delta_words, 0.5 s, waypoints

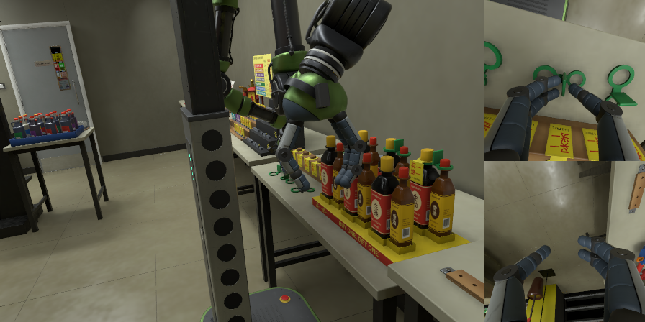R 101 177 461, 3 98 -21, 100 -1 9, 42, tips 0 -30 145, 12 29 147, -12 29 146. L 149 493 1427, 0 100 0, -37 0 93, 12, tips 0 15 145, 12 -14 146, -12 -14 146. Base. Camera 536, -3 29 96, 99 10 0

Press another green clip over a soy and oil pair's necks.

R right 0 open 1t500501500i500500500m500500500 L right 0 close 12t500493500i500507500m500507500 B500500500
